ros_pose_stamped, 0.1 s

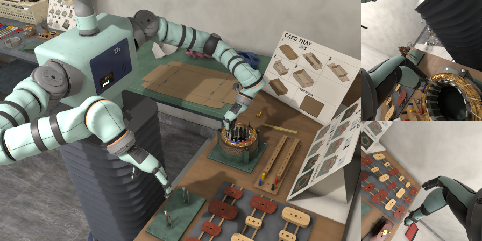R 457 -324 1166, 0 0 -100, 100 0 0, 81, tips 13 -10 103, 18 89 104, 3 90 105. L 426 190 936, -2 -4 -100, 29 96 -4, 0, tips 12 -32 105, 14 -44 105, 6 -37 59. Base. Camera 835 -728 1765, -45 65 -61, 85 52 -7
right_pose: {position: {x: 0.4572, y: -0.3242, z: 1.1657}, orientation: {x: -0.707, y: -0.707, z: 0.000, w: 0.001}}
right_gripper: {position: 0.0806}
right_thumb: {thumb_x: 0.0126, thumb_y: -0.0104, thumb_z: 0.1033}
right_index: {index_x: 0.0178, index_y: 0.0890, index_z: 0.1043}
right_middle: {middle_x: 0.0034, middle_y: 0.0896, middle_z: 0.1053}
left_pose: {position: {x: 0.4263, y: 0.1901, z: 0.9355}, orientation: {x: -0.147, y: -0.989, z: 0.019, w: 0.005}}
left_gripper: {position: 0.0000}
left_thumb: {thumb_x: 0.0124, thumb_y: -0.0320, thumb_z: 0.1047}
left_index: {index_x: 0.0139, index_y: -0.0436, index_z: 0.1054}
left_middle: {middle_x: 0.0056, middle_y: -0.0367, middle_z: 0.0595}
base: {forward: 0.0000, left: 0.0000, turn_left: 0.000}

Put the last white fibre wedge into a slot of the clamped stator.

right_pose: {position: {x: 0.4572, y: -0.3241, z: 1.1658}, orientation: {x: -0.707, y: -0.707, z: 0.000, w: 0.001}}
right_thumb: {thumb_x: 0.0126, thumb_y: -0.0103, thumb_z: 0.1033}
left_pose: {position: {x: 0.4265, y: 0.1903, z: 0.9301}, orientation: {x: -0.147, y: -0.989, z: 0.018, w: 0.005}}
left_thumb: {thumb_x: 0.0127, thumb_y: -0.0336, thumb_z: 0.1036}
left_index: {index_x: 0.0139, index_y: -0.0426, index_z: 0.1050}
left_middle: {middle_x: 0.0056, middle_y: -0.0366, middle_z: 0.0602}
